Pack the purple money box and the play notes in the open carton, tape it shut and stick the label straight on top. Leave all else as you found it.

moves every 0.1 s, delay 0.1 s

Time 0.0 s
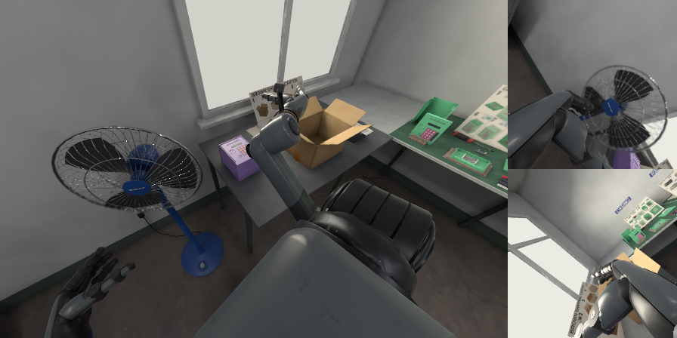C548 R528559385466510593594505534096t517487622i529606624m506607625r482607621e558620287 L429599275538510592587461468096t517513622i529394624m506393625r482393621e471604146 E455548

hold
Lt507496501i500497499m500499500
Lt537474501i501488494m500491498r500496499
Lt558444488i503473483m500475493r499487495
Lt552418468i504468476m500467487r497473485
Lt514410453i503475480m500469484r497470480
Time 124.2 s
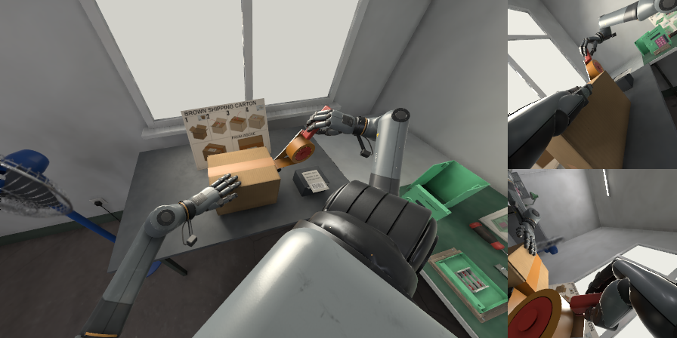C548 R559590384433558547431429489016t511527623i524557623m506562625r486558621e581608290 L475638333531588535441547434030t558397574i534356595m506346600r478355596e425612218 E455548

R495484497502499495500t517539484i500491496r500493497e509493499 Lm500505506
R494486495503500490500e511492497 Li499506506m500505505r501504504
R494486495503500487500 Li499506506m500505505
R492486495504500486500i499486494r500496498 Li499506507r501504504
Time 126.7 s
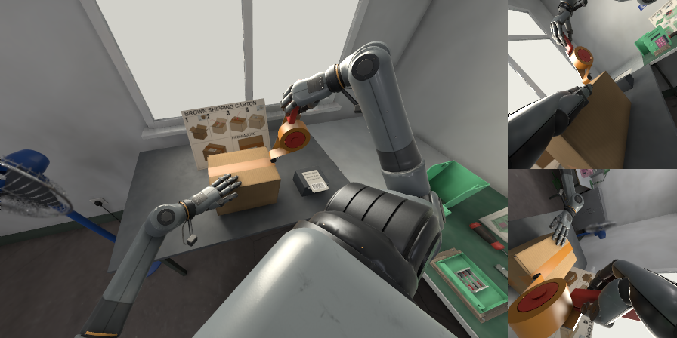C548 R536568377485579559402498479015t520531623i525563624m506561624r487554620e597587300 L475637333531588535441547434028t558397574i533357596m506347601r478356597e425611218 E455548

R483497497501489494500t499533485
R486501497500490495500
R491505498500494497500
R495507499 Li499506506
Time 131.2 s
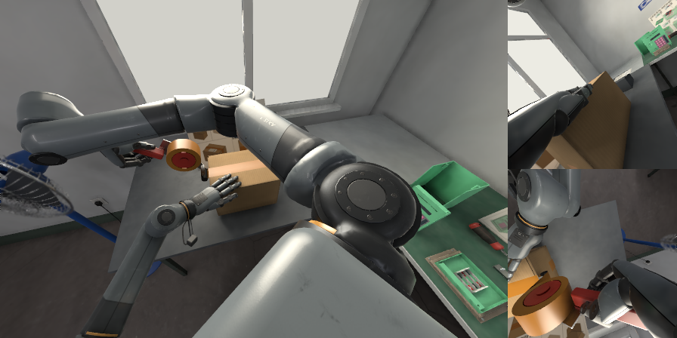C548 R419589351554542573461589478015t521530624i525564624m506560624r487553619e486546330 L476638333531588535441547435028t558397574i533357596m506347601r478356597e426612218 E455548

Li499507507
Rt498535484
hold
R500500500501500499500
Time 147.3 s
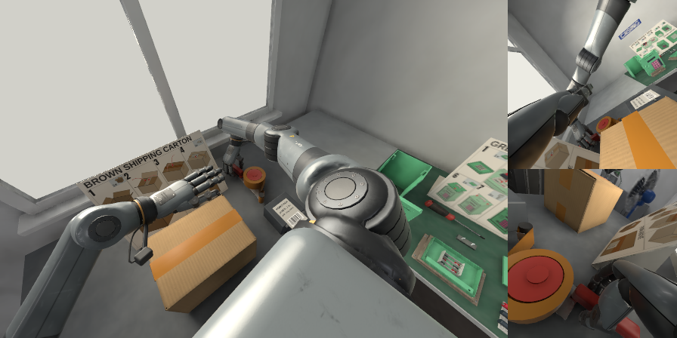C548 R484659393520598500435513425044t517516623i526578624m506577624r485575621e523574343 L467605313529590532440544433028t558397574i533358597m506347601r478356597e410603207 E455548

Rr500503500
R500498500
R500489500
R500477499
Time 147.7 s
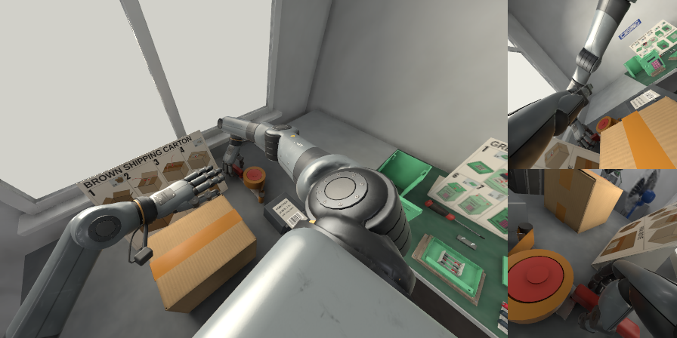C548 R483657393520598500435513425046t517515623i526578624m506578624r485578621e526573344 L467605313529590532440544433028t558397574i533358597m506347601r478356597e410603207 E455548

R501464499
R501456499
R501452499e523475507
R500451500
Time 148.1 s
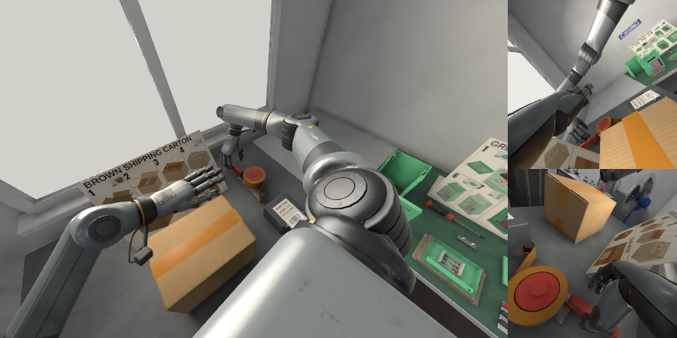C548 R483639393520598500435514425046t517515623i526578624m506578624r485578621e538564347 L467605313529590532440544433028t558397574i533358597m506347601r478356597e409603207 E455548

R500451500
R500455500
R500473500
R500491500
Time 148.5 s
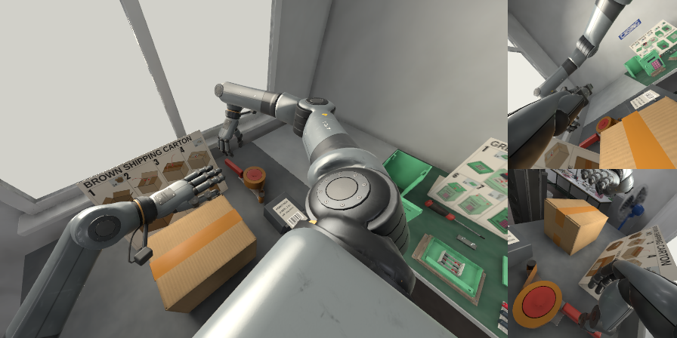C548 R483621394520598500435513425046t517515623i526578624m506578624r485578621e543557348 L467605314529590532440544433028t558397574i533358597m506347601r478356597e409603207 E455548

R500500500
hold
hold
hold
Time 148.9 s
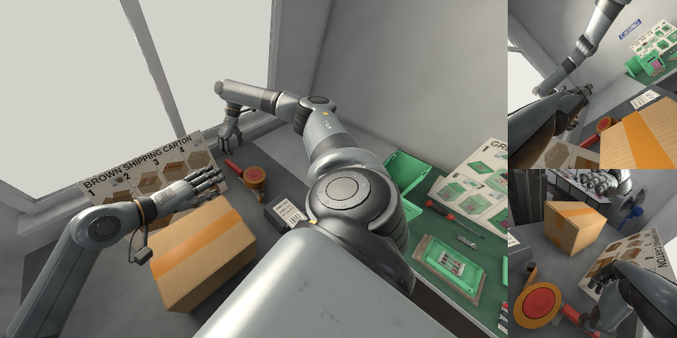C548 R484621393520598500435513425046t517515623i526578624m506578624r485578621e543557348 L467605313529590532440544433028t558397574i533358597m506347601r478356597e410603207 E455548

hold
R499500500
hold
hold
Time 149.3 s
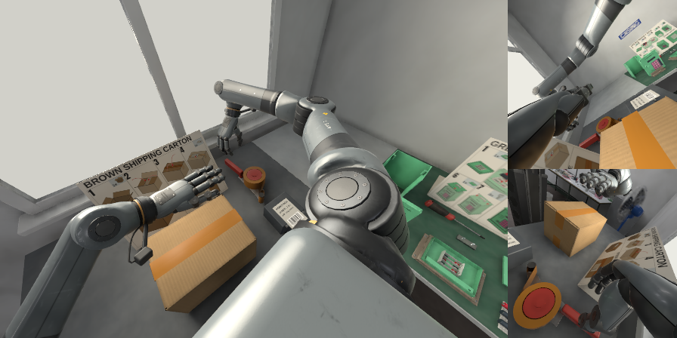C548 R483621393520598500435513425046t517515623i526578624m506578624r485578621e542557348 L467605313529590532440544433028t558397574i533358597m506347601r478356597e410603207 E455548

R500500500
hold
E508500
E532498
E565496
E595495
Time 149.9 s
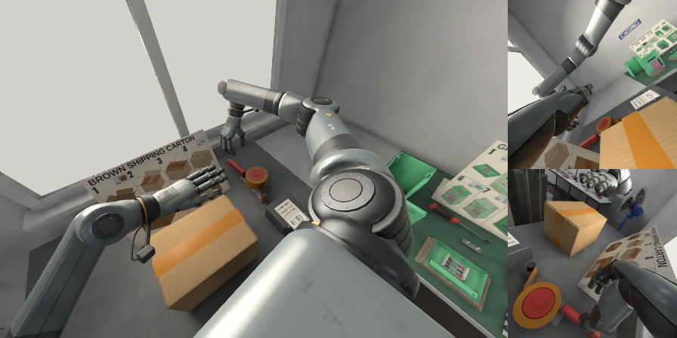C548 R495621394520598498430513430046t517515623i526578624m506578624r485578621e550557345 L473605316532590530435544438028t558397574i533358597m506347601r478356597e408603214 E459548

E614494
E614494
E596495
E563497
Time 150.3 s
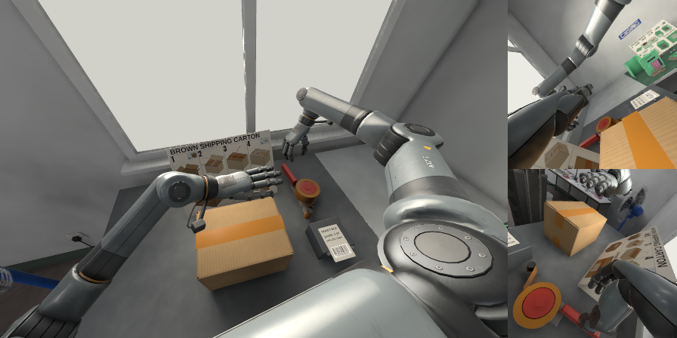C546 R570622380517598490406513469046t517515623i526578624m506578624r485578621e597557311 L514606320542590513414544474028t558397574i533358597m506347601r478356597e411604258 E486546

hold
hold
hold
hold
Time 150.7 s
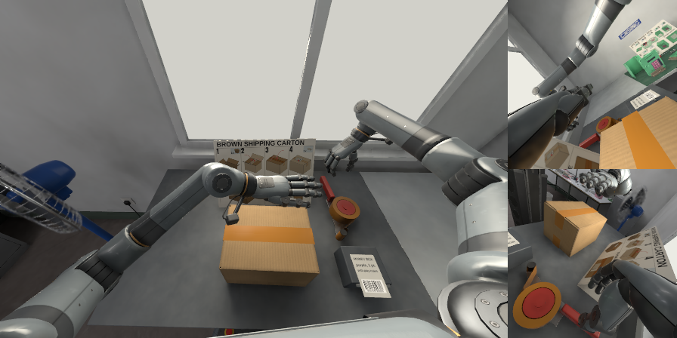C546 R593622368515598487402513485046t517515623i526578624m506578624r485578621e608558295 L528606317543590506411544488028t558397574i533358597m506347601r478356597e416604273 E495546

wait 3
Rt499498501i500503501m500501501
Rt499491501i501511502m500507501r501490496
Rt500481501i502521501m500517502r502473483
Rt500476499i502522499m500524500r503463459
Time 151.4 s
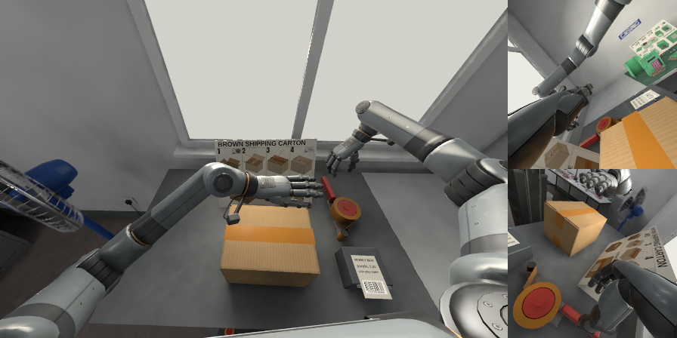C546 R593622367515598487402513485064t516507625i527590627m506585626r486567616e608558295 L529606317543590506411544488028t558397574i533358597m506347601r478356597e416604273 E495546

Rt501480497m500522499r501474454
Ri501508497r500489464
Rt500496499r500501486
Rr500500494
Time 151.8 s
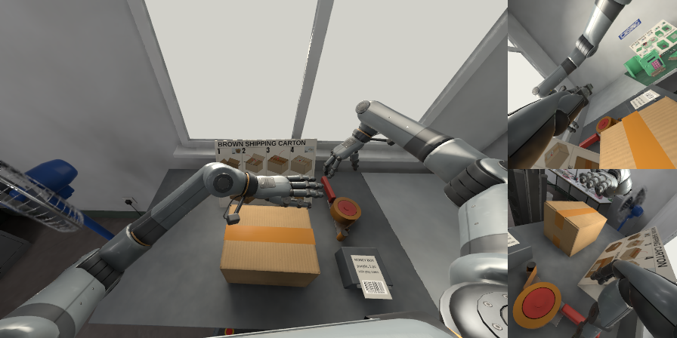C546 R593622367515598487402513485096t517488622i529602625m506606625r487541569e609558295 L529606317543590506411544488028t558397574i533358597m506347601r478356597e416604273 E495546

hold
hold
B497500496
B491500485
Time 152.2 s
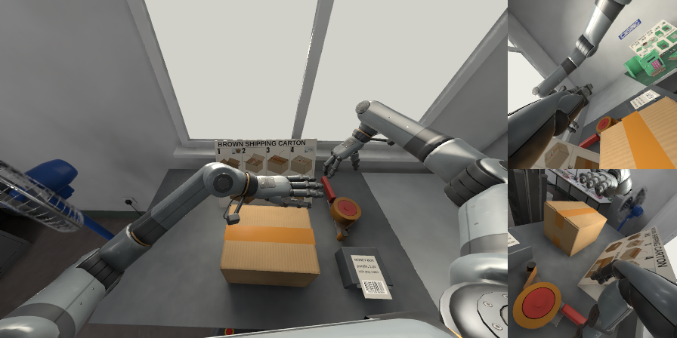C546 R593622367515598487402513485096t517487622i529602625m506607625r487541567e609558294 L529606317543590506411544488028t558397574i533358597m506347601r478356597e417604272 E495546

B482500470
R503499496 B474501455
L503498495 B466502443
B461502435
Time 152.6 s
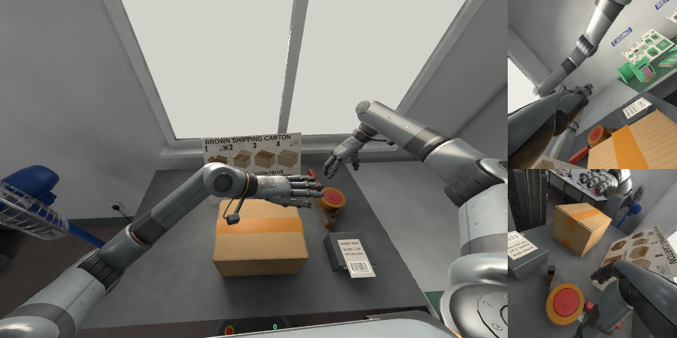C546 R593622367515598487402513485096t517487622i529602625m506607625r487541567e609558294 L529606317543590505411544488028t558397574i533358597m506347601r478356597e417604272 E495546

R501498498 L501499498 B457503432
R499498499500501500500 B455503429
B456503429
R499499499500500500500 B459503434
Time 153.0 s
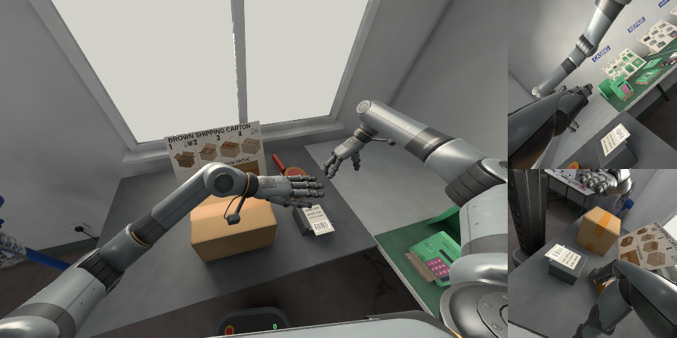C546 R593622367515598487402513486096t517487622i529602625m506607625r487541567e609558294 L529606317543590506411544488028t558397574i533358597m506347601r478356597e416604273 E495546

B462502441
B468502451
B476501463
R497501502 B484501476
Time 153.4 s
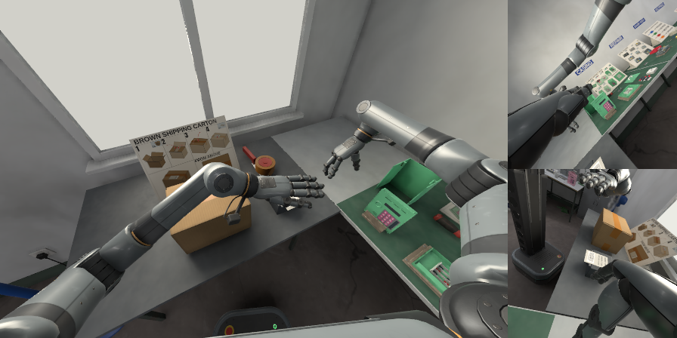C546 R593621367515598487402513485096t517487622i529602625m506607625r487541567e608558295 L529606317543590506411544488028t558397574i533358597m506347601r478356597e416604274 E495546

L498501503 B493500491
R497501504
L498501503
hold
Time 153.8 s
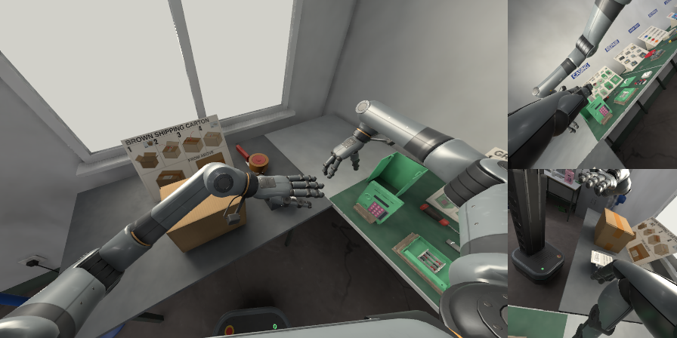C546 R593622367515598486402513485096t517487622i529602625m506607625r487541567e609558294 L529606317543590506411544488028t558397574i533358597m506347601r478356597e417604272 E495546

hold
hold
L500500499
hold
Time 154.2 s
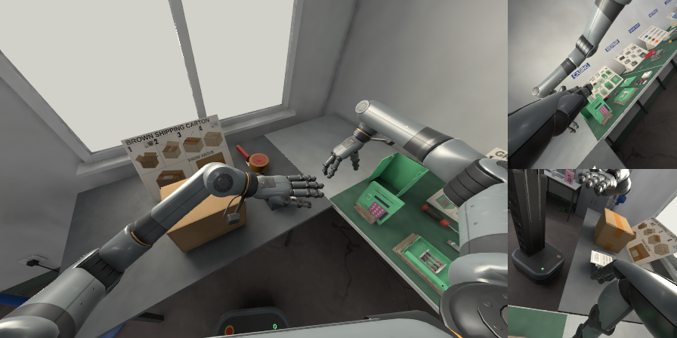C546 R593622368515598487402513485096t517487622i529602625m506607625r487541567e608558295 L529606317543590506411544488028t558397574i533358597m506347601r478356597e416604273 E495546

hold
hold
R491502495502506495500t500502501i500500501m500498500 L486496499
R481505490503511490500t500507502i499494500m500493500 L471493499
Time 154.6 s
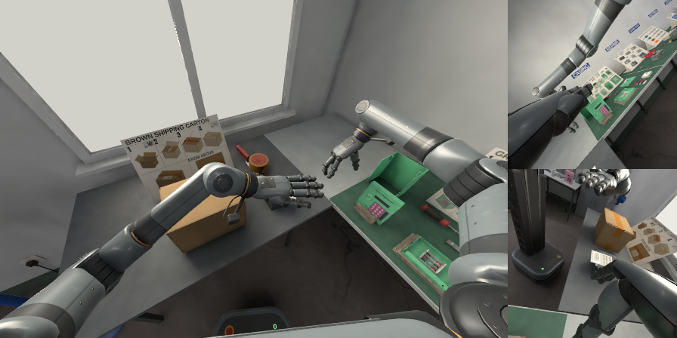C546 R591622367518598487402516489096t517487622i529602625m506607625r487541567e610557293 L526606317543590506411544488028t558397574i533358597m506347601r478356597e414603271 E495546

R475505487505513489500t500511502i499489500m500489500 L464491499
R473505487507514491500t500514501i499489500m500489500 L463490499
R472506489509515494500t500510500i499489500m500488500 L463491500
R472507490510514496500i499489500m500488500 L464491501
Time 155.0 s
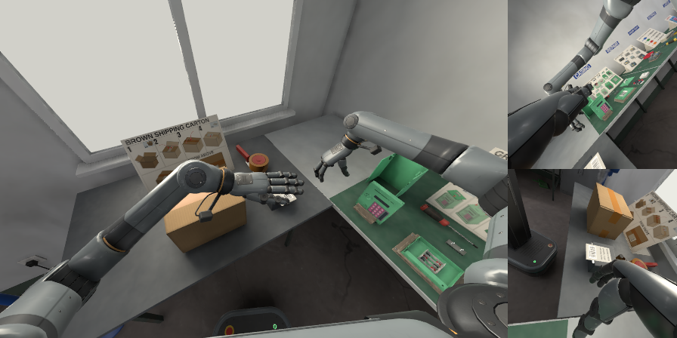C546 R581625362529595491405530512074t517500625i527589625m506594625r487541567e617554285 L511601317544590506411544488028t558397574i533358597m506347601r478356597e405601265 E495546

R471505491511514498500i499489500m500488500 L464491500
R470504492511514500500t500502498i499490500m500488500 L463491500
R469502493512513502500t500508500i500495500m500488500 L463492500
R470500494512513504500t500512500i499495500m500495500e506496490 L465492500e488495483
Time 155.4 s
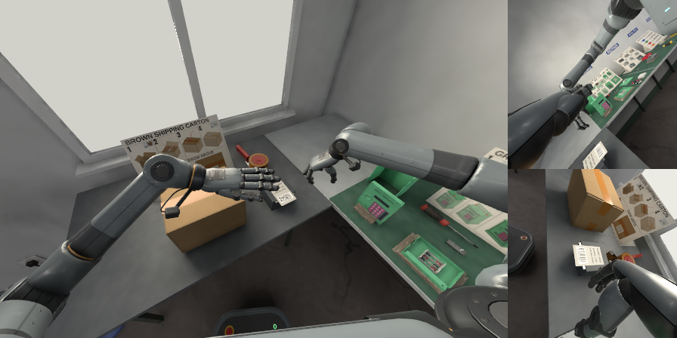C546 R568627360530595501411527536056t517505624i526577625m506579625r487541567e621553279 L495598317544590506411544488028t558397574i533358597m506347601r478356597e397598257 E495546

R472499495512513506500t500512500i500496500m500495500 L467492500
R473498496512512507500t500510500m500497500 L468492500
R474497496512511508500t500502499i500496499m500496499 L468492500
R475495497512511509500t501513498i499491499m500491498r500500498 L469492500
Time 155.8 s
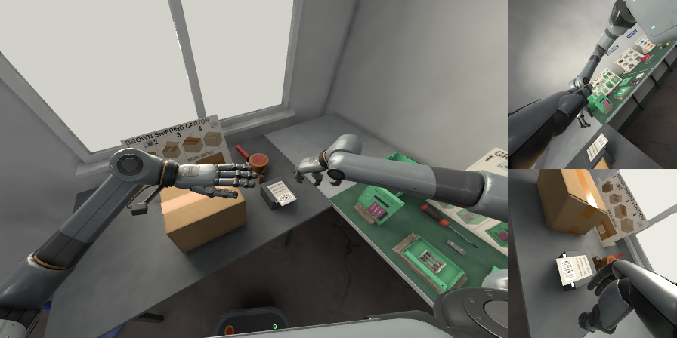C546 R555626358522597514418511556039t517518624i526573625m506573625r487541567e623554275 L480594317544590506411544488028t558397574i533358597m506347601r478356597e392595250 E495546

R477493497512510510500t500503500i500500499m500499500r500499500 L470493500
R479492497512510510500t500508499i500498499m500497499r500500499 L471494500
R482491497512510511500t499497501i500505501m500504501r500500501 L471493500e495497490
R484491497512509512500i500503501 L471492500
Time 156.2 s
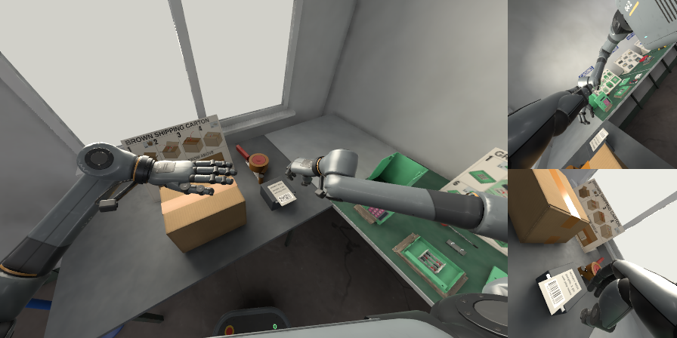C546 R545622357511595528428488568029t517524623i526570624m506570624r487540566e625560270 L467591317544590506411544488028t558397574i533358597m506347601r478356597e389593245 E495546

R486490497511508512500 L471493500
R488489498511508512500 L471493500
R490489497512508512500m500501500 L471493500
R493489496512508512500e496533477 L471493500500500500500
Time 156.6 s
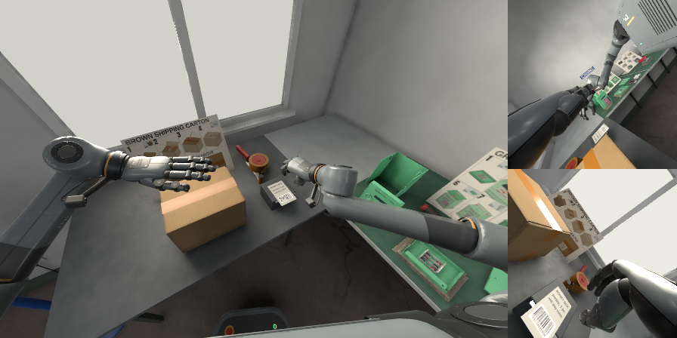C546 R539617356498590544440464571035t517521624i526573625m506573625r487540567e624573262 L454588317543590506411544488028t558397574i533358597m506347601r478356597e386590241 E495546

R496489496511507513500 L471493500
R498489495512506513500 L470493499
R500490494512506513500 L468492499e496495496
R502491493512506513500 L467492500e497495498
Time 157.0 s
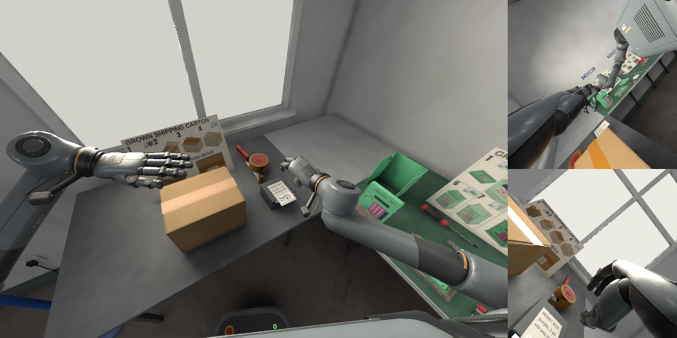C546 R537611354486579559456441568036t517521624i526573625m506573625r487540567e620588249 L441584317544590506411544488028t558397574i533358597m506347601r478356597e385588238 E495546

R505493492513505513500 L465491500
R508495490513504512500 L463491500
R511500487512502511500 L461491499
R513506485512501511500 L460490499
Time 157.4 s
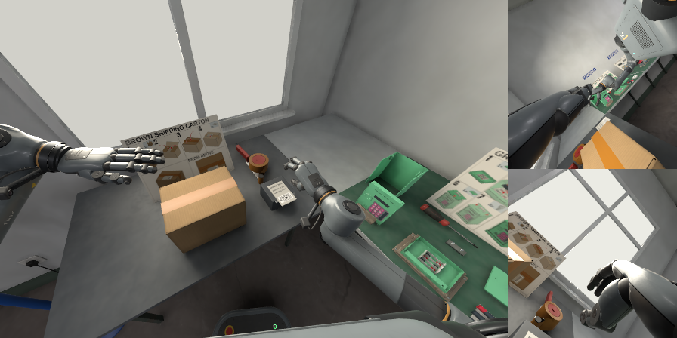C546 R539608349475563573472423557036t517521624i526573625m506573625r487540567e602608225 L425580317544590506411544489028t558397574i533358597m506347601r478356597e382584238 E495546

R514516483511499510500 L456489500
R514525480509498508500e421515458 L452489500e494487507
R513535479507496506500e454502473 L452489500e492479505
R512543481504494504500e487496485 L455488501e490470502
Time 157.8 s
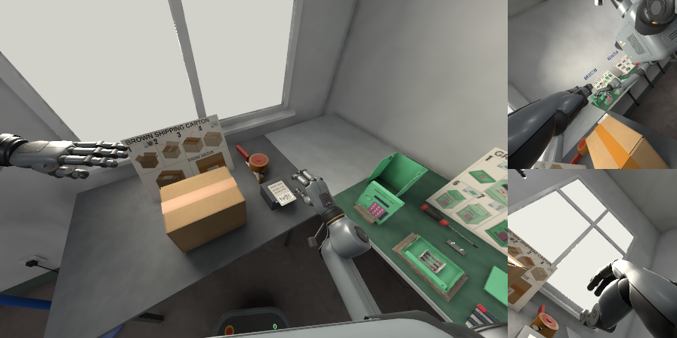C546 R544617341465549580480413544036t517521624i526573625m506573625r487540567e572615206 L405575318544590506411545488028t558397574i533358597m506347601r478356597e380577239 E495546

R510534487502495502500e502496494 L470491500e492475501
L489496500
hold
R500501501
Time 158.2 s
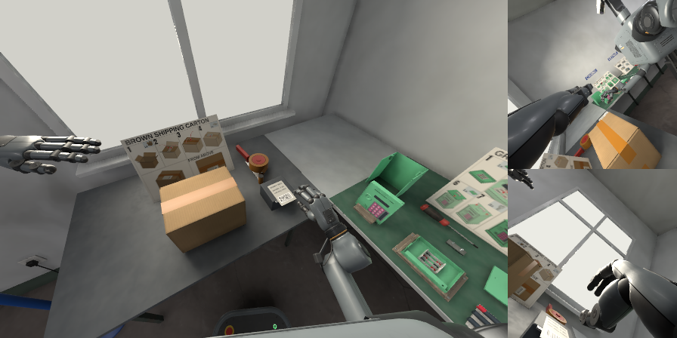C546 R545626337461546579479411542036t517521624i526573625m506573625r487540567e572614205 L396573318544590506411544488028t558397574i533358597m506347601r478356597e377570240 E495546

hold
L500500500
hold
hold
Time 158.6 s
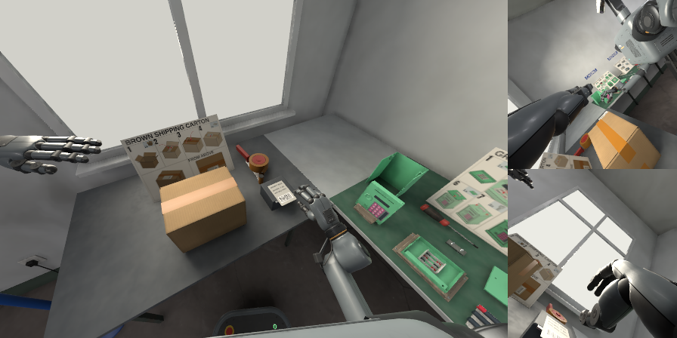C546 R545626337461547579479412542036t517521624i526573625m506573625r487540567e572614205 L396573318543590506411544488028t558397574i533358597m506347601r478356597e377570240 E495546

R500500501
hold
hold
hold
R499523505e503503508
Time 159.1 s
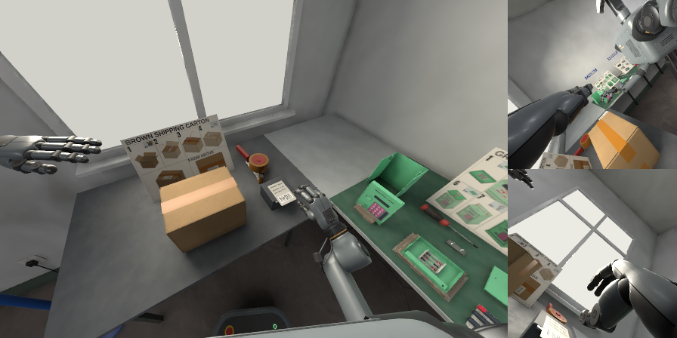C546 R545626338461547579479412542036t517521624i526573625m506573625r487540567e572614205 L396573318543590506411544488028t558397574i533358597m506347601r478356597e378570240 E495546

R498546511500499500500e504507518
R497549515e504509524
R496540517e502509525
R494526517
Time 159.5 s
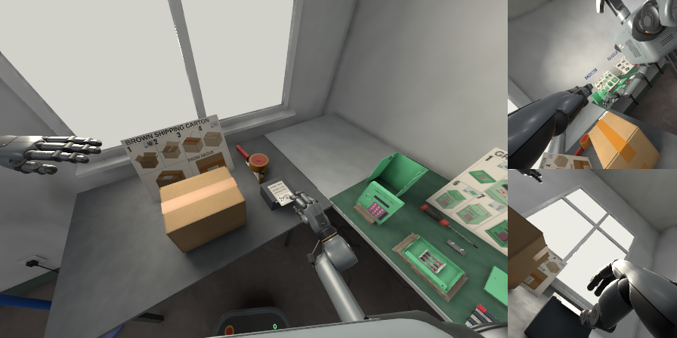C546 R544645343460546579479411541036t517521624i526573625m506573625r487540567e573618214 L396573318543590506411544488028t558397574i533358597m506347601r478356597e377570239 E495546

R492512517
R491504517
R492502515
R495501509
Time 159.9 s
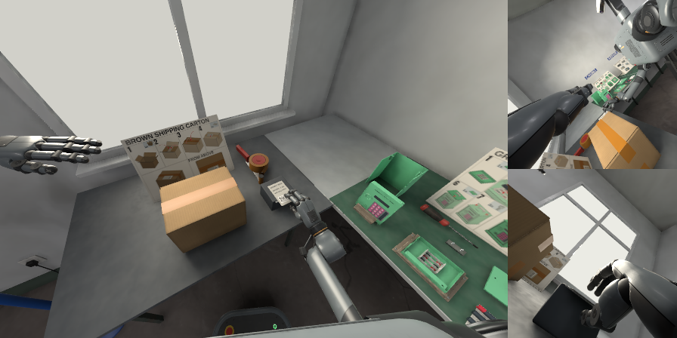C546 R540648351460546579479411541036t517521624i526573625m506573625r487540567e571621222 L396573318543590506411544488028t558397574i533358597m506347601r478356597e378570240 E495546

R499500503
hold
hold
hold
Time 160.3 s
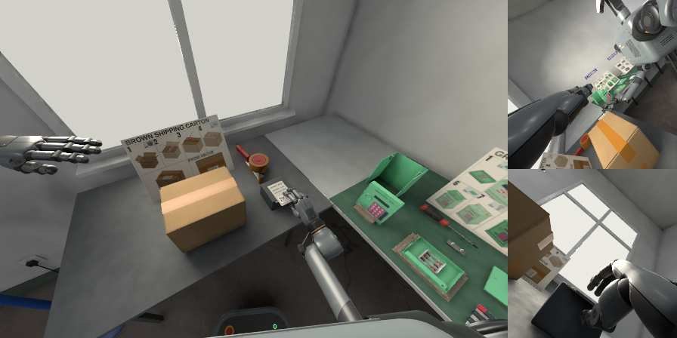C546 R540648352460547579479412542036t517521624i526573625m506573625r487540567e571621223 L396573318543590506411544488028t558397574i533358597m506347601r478356597e378570240 E495546

hold
Rt500506500i499494500m500495500
hold
Ri499494500m500495500
Rt500505500i499494500m500495500
Rt500504500i499494500m500495500
